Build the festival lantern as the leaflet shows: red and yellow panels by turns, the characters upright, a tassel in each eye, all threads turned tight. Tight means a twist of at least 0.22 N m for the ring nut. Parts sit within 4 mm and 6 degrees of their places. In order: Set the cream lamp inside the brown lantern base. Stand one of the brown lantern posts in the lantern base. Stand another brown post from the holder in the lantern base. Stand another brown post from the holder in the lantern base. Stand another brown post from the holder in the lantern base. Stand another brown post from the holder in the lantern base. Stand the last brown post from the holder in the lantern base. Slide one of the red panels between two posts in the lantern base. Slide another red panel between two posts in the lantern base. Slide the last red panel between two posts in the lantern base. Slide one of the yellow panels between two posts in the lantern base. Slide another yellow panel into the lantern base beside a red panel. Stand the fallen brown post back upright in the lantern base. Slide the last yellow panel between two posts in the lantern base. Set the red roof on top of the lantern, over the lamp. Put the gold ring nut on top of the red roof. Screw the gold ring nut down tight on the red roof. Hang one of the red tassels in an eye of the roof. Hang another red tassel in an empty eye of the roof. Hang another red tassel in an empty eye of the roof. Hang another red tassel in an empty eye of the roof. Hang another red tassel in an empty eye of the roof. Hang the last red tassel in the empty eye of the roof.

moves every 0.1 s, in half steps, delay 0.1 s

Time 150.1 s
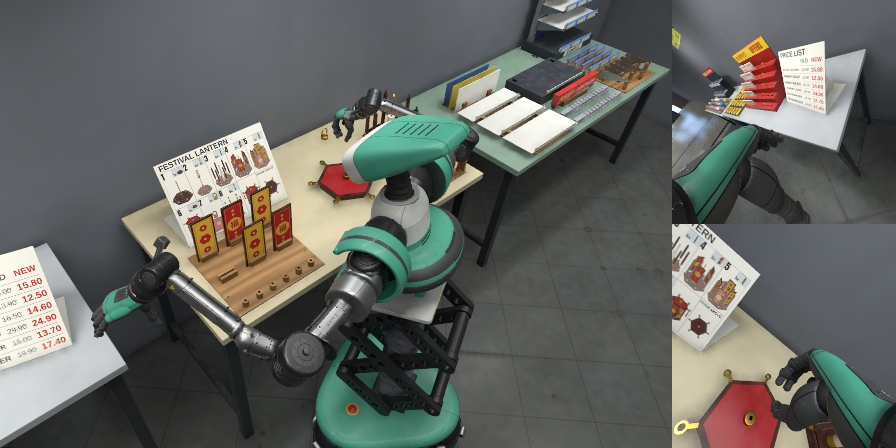C544 R513772643497600504430495572020t516529624i524564625m507564625r490540566l479539560e613755614 L393750423500600500600500505096t515512623i521394624m504394625r487393622l472396602e490736392

R420500427
R419500428499502502500
R419500428
R419498428500502500500
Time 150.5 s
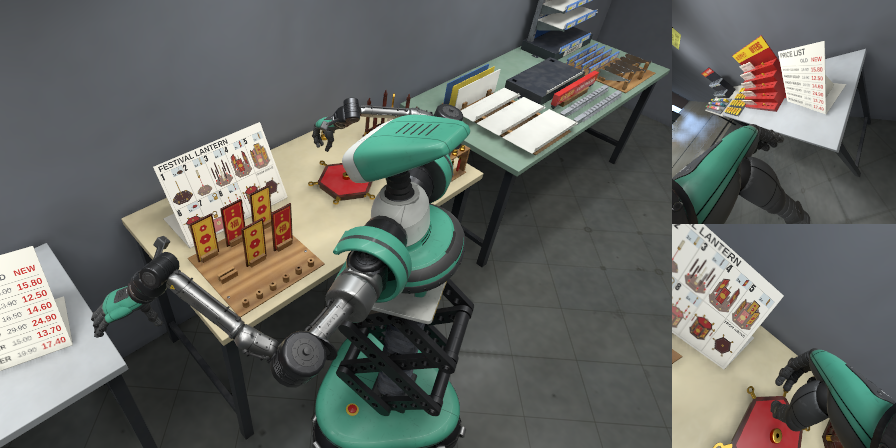C544 R495772628497600504431495573020t516529624i524564625m507564625r490540566l479539560e600742623 L393750423500600500600500505096t515512623i521394624m504394625r487393622l472396602e490736392

R420498430
R419498428e391436509
R419498428499502502500e392436499
R419496428e390440487
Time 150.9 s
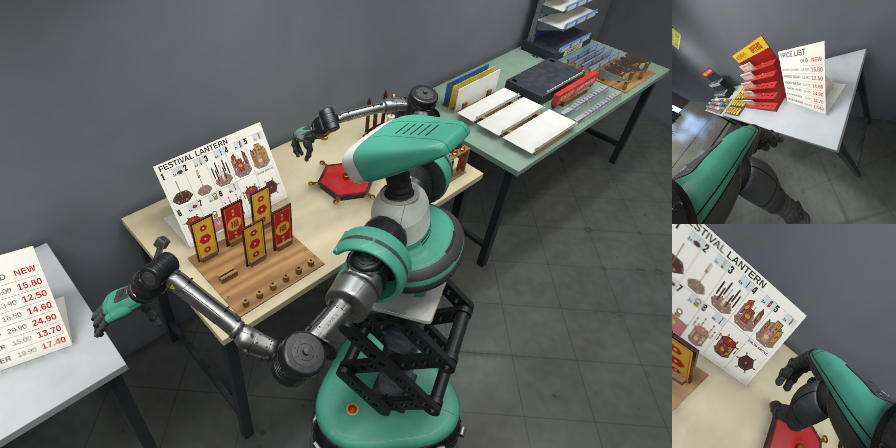C544 R478772613497600505432495573020t516529624i524564625m507564625r490540566l479539560e578728628 L393750423500600500600500505096t515512623i521394624m504394625r487393622l472396602e490736392

R420498427500502500500
R420500430
R419498428
R419498428e401474455
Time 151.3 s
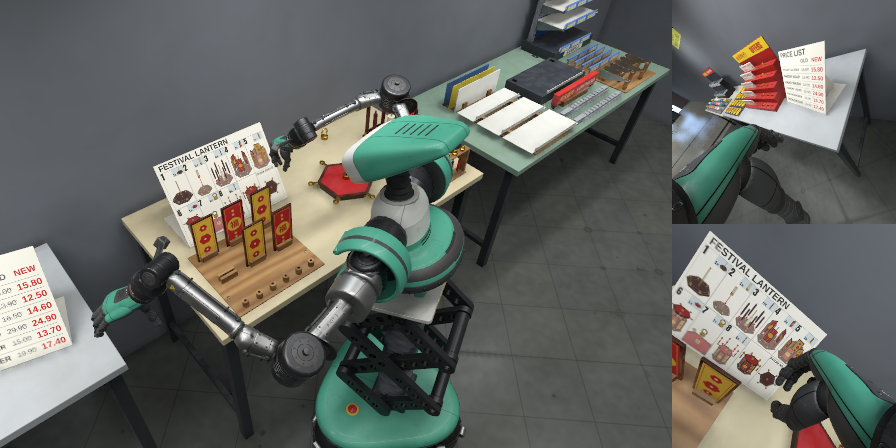C544 R460772598497600504433495574020t516529624i524564625m507564625r490540566l479539560e554718624 L393750423500600500600500505096t515512623i521394624m504394625r487393622l472396602e490736392

R419500428
R418500430502502501500
R417502427
R417504427500502503500e416498429
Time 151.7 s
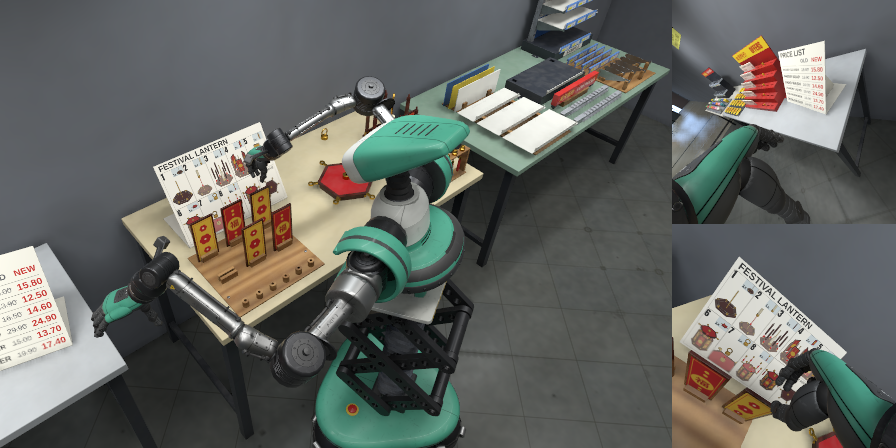C544 R442772582497600505433495574020t516529624i524564625m507564625r490540566l479539560e533714613 L393750423500600500600500505096t515512623i521394624m504394625r487393622l472396602e490736392

R420514430
R425524436
R446534452
R467536471
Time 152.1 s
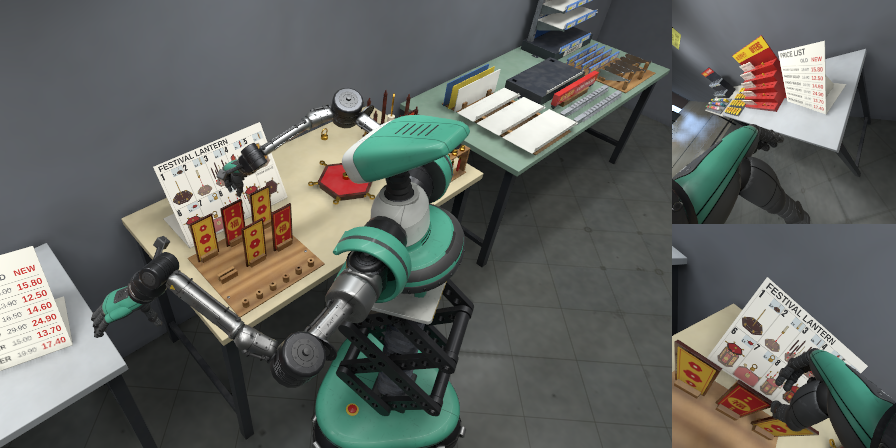C544 R426776568497600504434495575020t516529624i524564625m507564625r490540566l479539560e515716598 L393750422500600500600500505096t515512623i521394624m504394625r487393622l472396602e490736392

R485528490
R496516499
R500506500
hold
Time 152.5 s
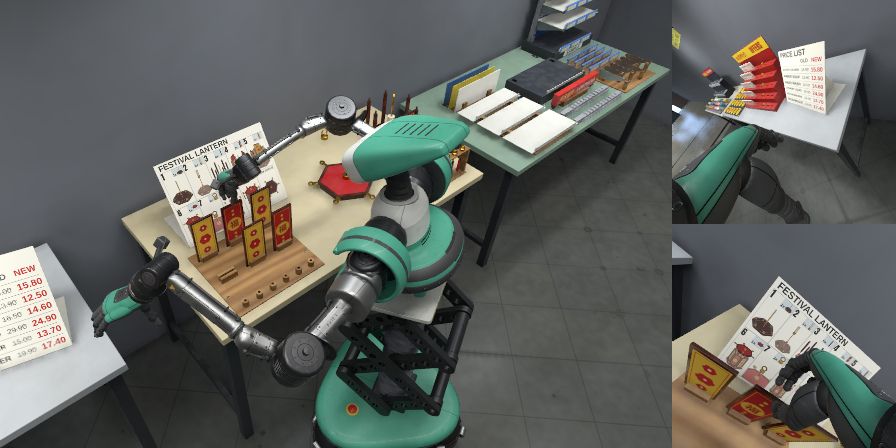C544 R423781565496600504434494575020t516529624i524564625m507564625r490540566l479539560e511720594 L393750423500600500600500505096t515512623i521394624m504394625r487393622l472396602e490736392

hold
R502500501
hold
hold
R500516503
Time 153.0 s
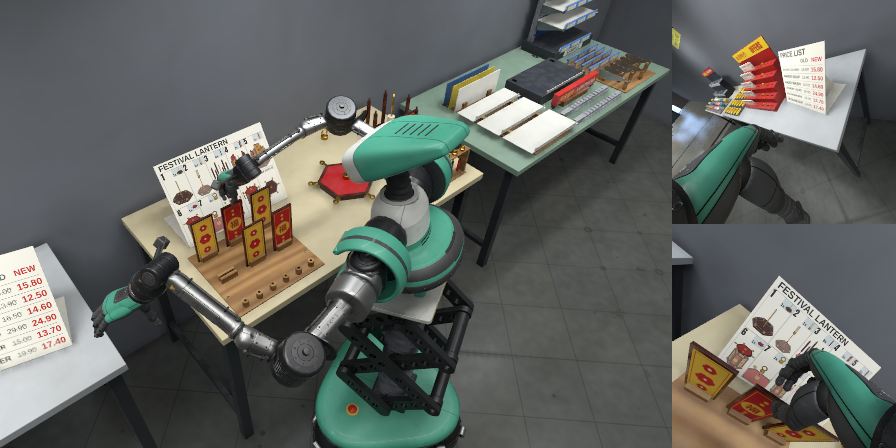C544 R423782566496600504434494575020t516529624i524564625m507564625r490540566l479539560e511720594 L393750423500600500600500505096t515512623i521394624m504394625r487393622l472396602e490736392

R500532503500502500500e498506499
R500540503
R500534500
R502522501
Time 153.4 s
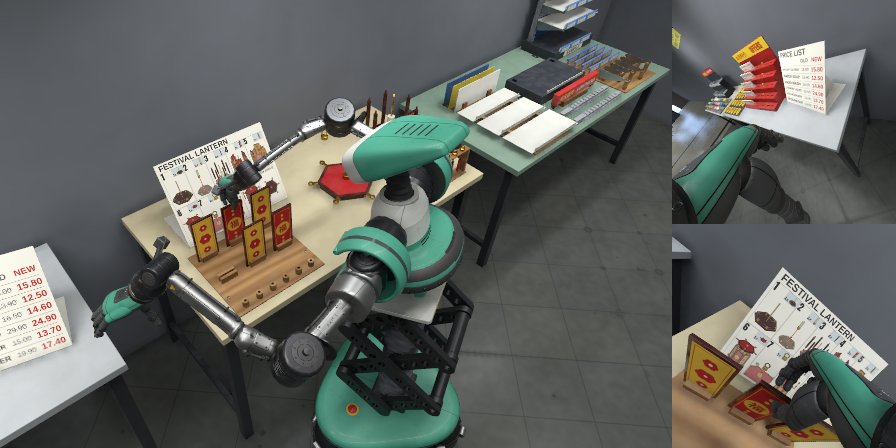C544 R423788566496600504435494575020t516529624i524564625m507564625r490540566l479539560e510721593 L393750423500600500600500505096t515512623i521394624m504394625r487393622l472396602e490736392

hold
hold
Rt499502500i500498500m500498500
Rt499505500i500496500m500496500
R500500500
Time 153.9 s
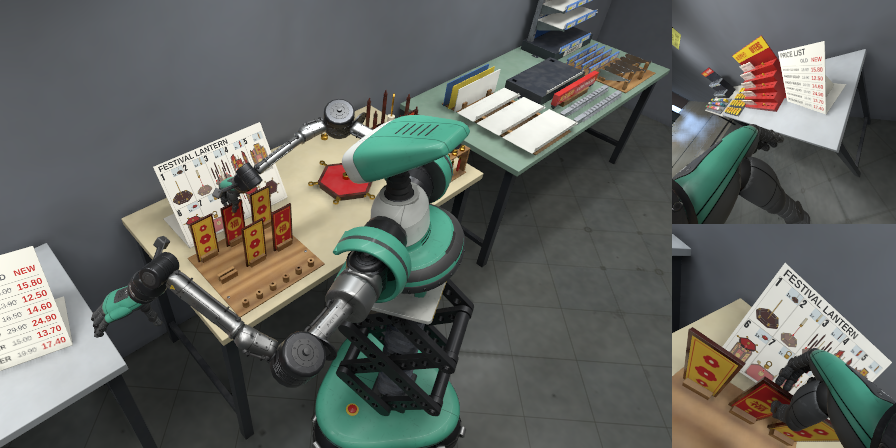C544 R423790566496600505435494575020t515529624i524564625m507564625r490540566l479539560e510723594 L393750423500600500600500505096t515512623i521394624m504394625r487393622l472396602e490736392

Rt500504500i500496500m500496500
Rt500504500i500496500m500496500
Rt500504500i500496500m500496500
Rt500504500i500496500m500496500
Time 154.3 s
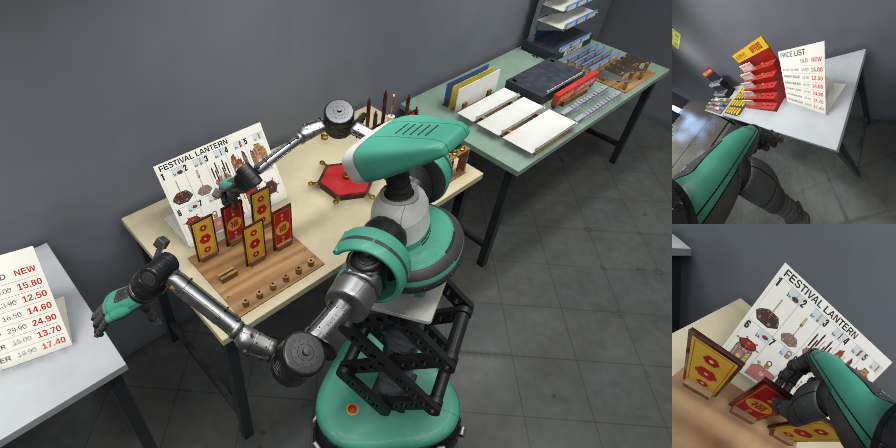C544 R423790566496600505435494575009t515535624i524559625m507559625r490540566l479539560e510723594 L393750423500600500600500505096t515512623i521394624m504394625r487393622l472396602e490736392

Rt500504500i500496500m500496500
Rt500499500i500495500m500498500
Rt500503499i499499500
Rt501509497i499498499m499498499r500500498l500501498
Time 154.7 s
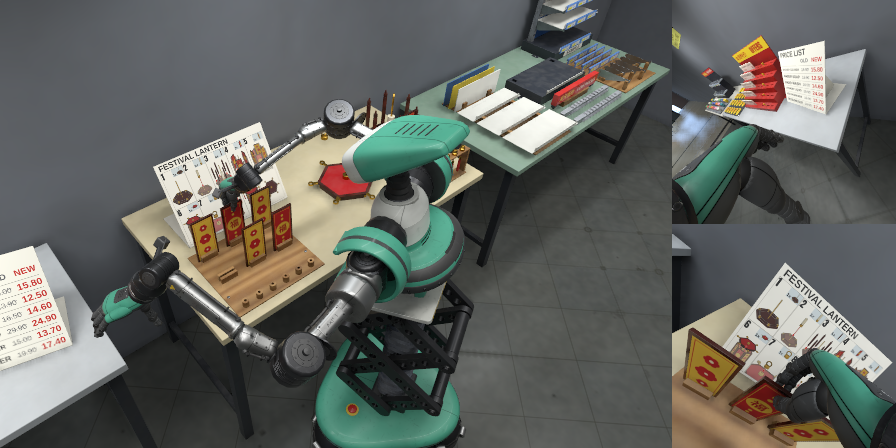C544 R423790566496600505435494575004t515536625i524555626m507555625r490540566l479539560e510723594 L393750423500600500600500505096t515512623i521394624m504394625r487393622l472396602e490736392

Rt502514496i498497498m499496498r500500497l501500497
Ri499496498r500500497l501500497
Rt501511496i499494498m500494497r500500497l501500497
Rr500500497
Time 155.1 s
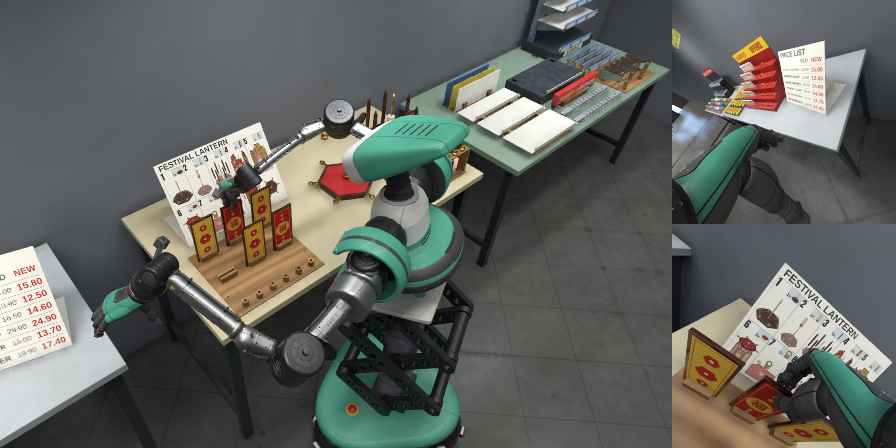C544 R423790566496600505435494575002t515539624i523556625m506555625r490540563l479539557e510723594 L393750423500600500600500505096t515512623i521394624m504394625r487393622l472396602e490736392

Rr500500497l500500498
Rr500500497l500500498
R500494500
R500472500r500501497l500501498
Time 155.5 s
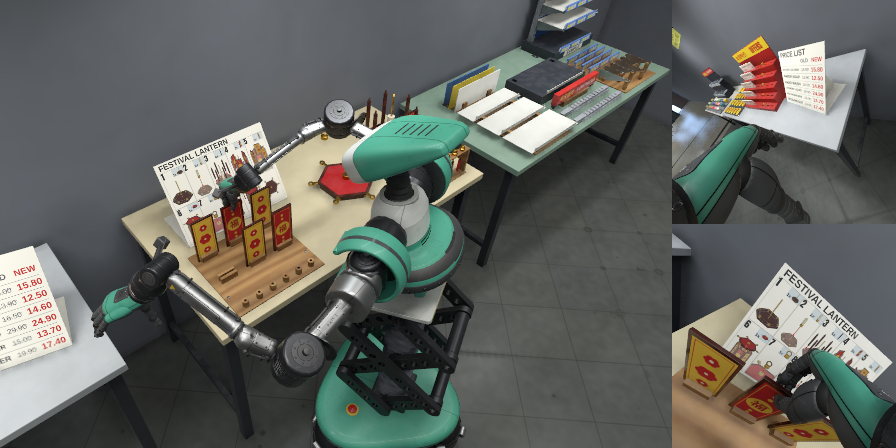C544 R423790566496600505435494575002t515538624i524555625m507555625r490540560l479539554e510723594 L393750423500600500600500505096t515512623i521394624m504394625r487393622l472396602e490736392

R502448504
R511444524500496500500
R521456547500492500500r499501499l500501499
R536468571498490499500e556478562 Le502500501
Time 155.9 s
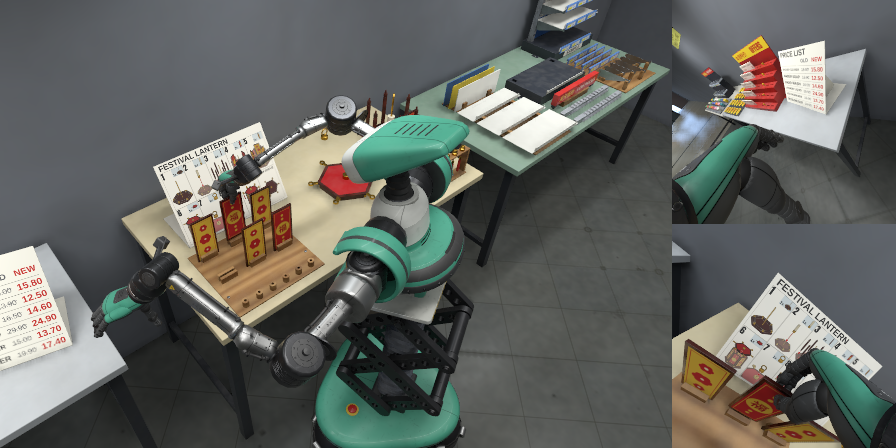C544 R423783567496600504434494575002t515538624i524555625m507555625r490541557l479540552e512719596 L393750423500600500600500505096t515512623i521394624m504394625r487393622l472396602e490736392

R546476584498488499500e570482570
R556482587498486499500r500502499l500501499e581490574
R564490584498486499500e585498570
R569494577498488499500
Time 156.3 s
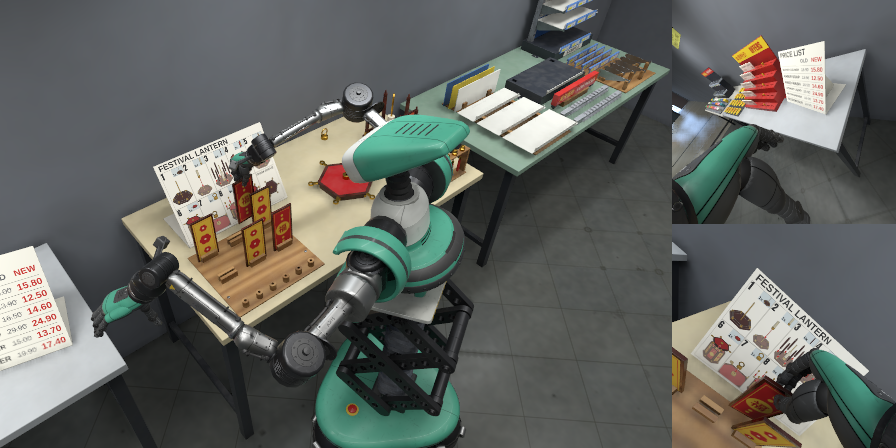C544 R431777582496600504429495570002t515538624i524555625m507555625r490542557l478541552e526716610 L393750423500600500600500505096t515512623i521394624m504394625r487393622l472396602e490736392

R571494574498488499500
R577496571498488499500
R579496567498488499500
R582496564500488500500
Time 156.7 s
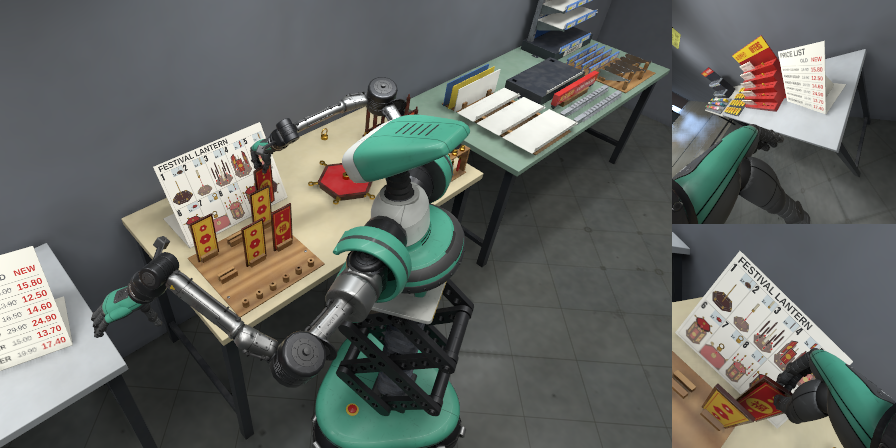C544 R448775600496600502422496562002t515538624i524555625m507555625r490543556l478542551e546719622 L393750423500600500600500505096t515512623i521394624m504394625r487393622l472396602e490736392

R583498563501486498500e611528527
R584496561500486497500
R585496560498488499500
R587496558498488499500
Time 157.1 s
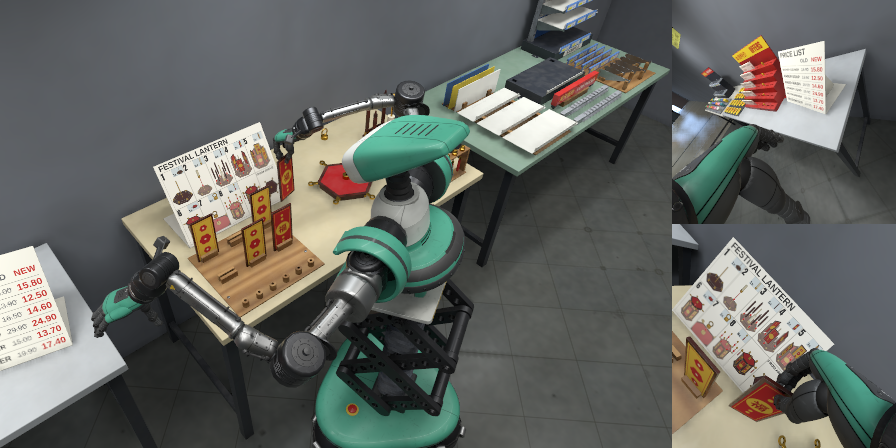C544 R464775612497600503417496555002t515538624i524555625m507555625r490543556l478542551e570726628 L393750423500600500600500505096t515512623i521394624m504394625r487393622l472396602e490736392

R584498556498488499500
R571498548500490500500
R556498539501492498500
R532498520
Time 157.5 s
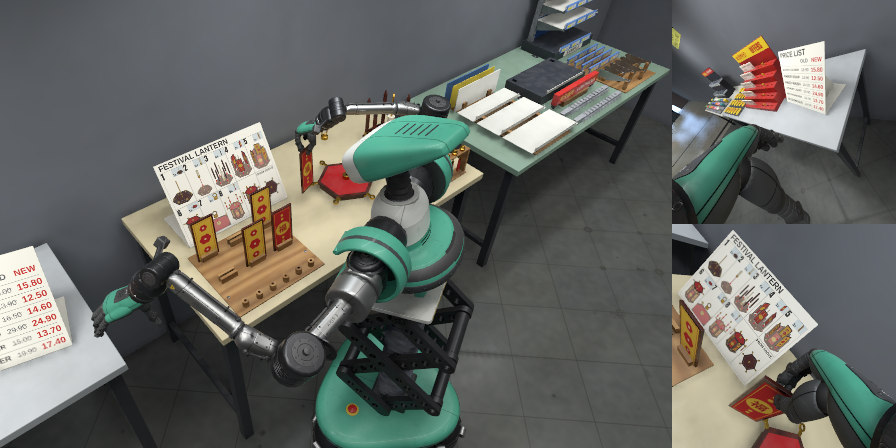C544 R483774625497600501412496547002t515538624i524555625m507555625r490543556l478542551e591737627 L393750423500600500600500505096t515512623i521394624m504394625r487393622l472396602e490736392

hold
hold
hold
hold
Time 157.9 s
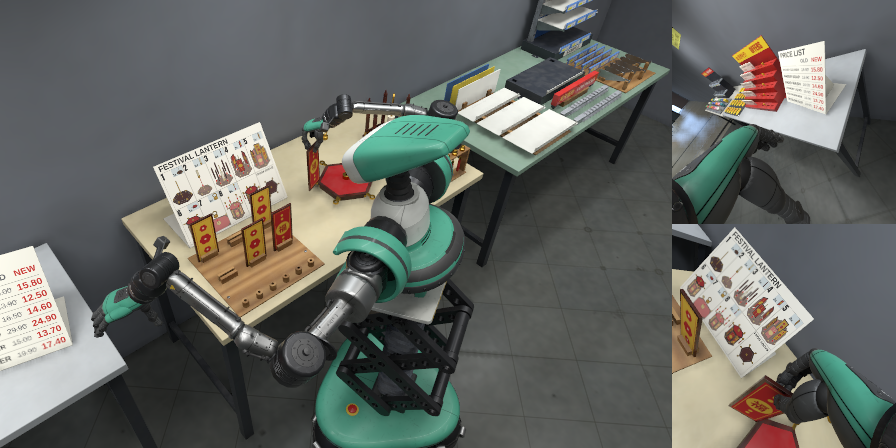C544 R488774628498600502411497545002t515538624i524555625m507555625r490543556l478542551e595739625 L393750423500600500600500505096t515512623i521394624m504394625r487393622l472396602e490736392

B497496504
B492488511
B487479519
R508500506499500502500 B483472526
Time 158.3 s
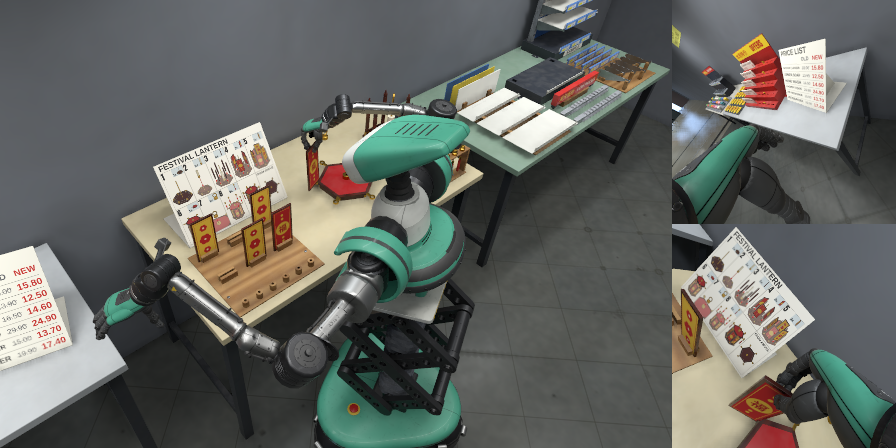C544 R487774628498600502410497544002t515538624i524555625m507555625r490543556l478542551e595739627 L395751421500600500600500507096t515512623i521394624m504394625r487393622l472396602e493736392

B479466532
R503500502 B475461536
B474458539
B474457540
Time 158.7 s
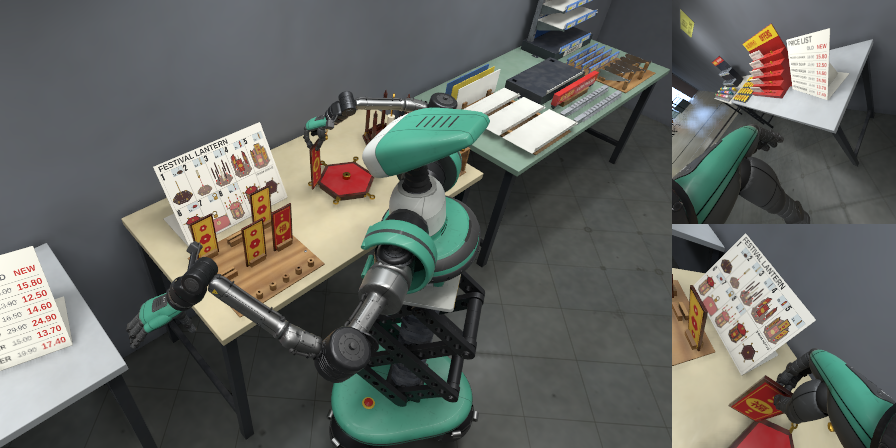C544 R490774631497600501407497536002t515538624i524555625m507555625r490543556l478542551e597739639 L417750417500600500599500515096t515512623i521394624m504394625r487393622l472396602e516736396

B474457540
B475460537
B478464534
B481470528
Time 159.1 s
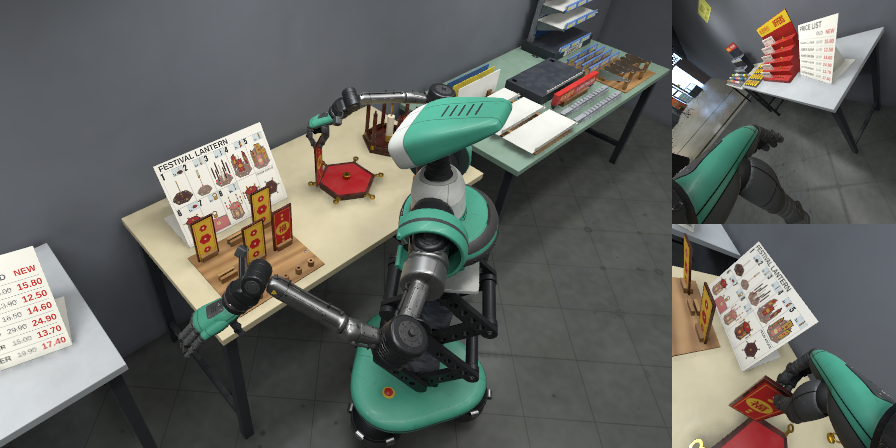C544 R492774634497600501403497525002t515538624i524555625m507555625r490543556l478542551e598739655 L445750413499600500596500527096t515512623i521394624m504394625r487393622l472396602e545736404

B485477522
B490485514
B496493507
hold
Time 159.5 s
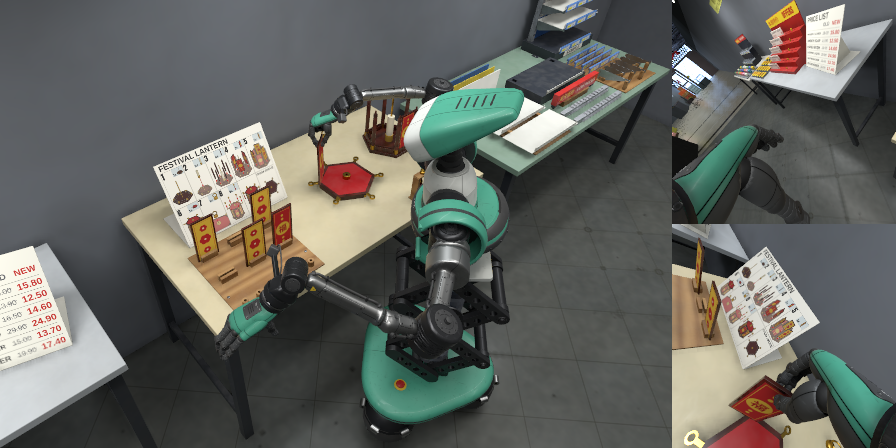C544 R494774637497600501402497518002t515538624i524555625m507555625r490543556l478542551e597739664 L461749413499600500594501533096t515512623i521394624m504394625r487393622l472396602e562736410

hold
hold
Rt500510497
hold
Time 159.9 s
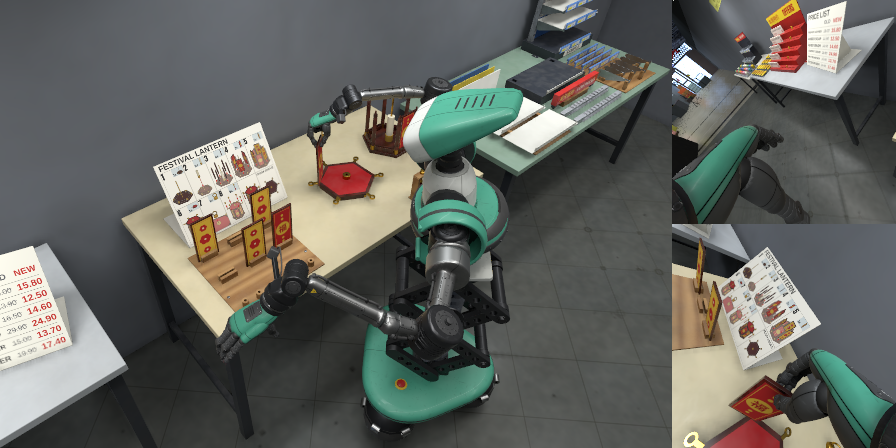C544 R493774636497600501402497518002t515538624i524555625m507555625r490543556l478542551e597739664 L461750412500600500594500533096t515512623i521394624m504394625r487393622l472396602e562736410

hold
hold
hold
R515500527500496500500
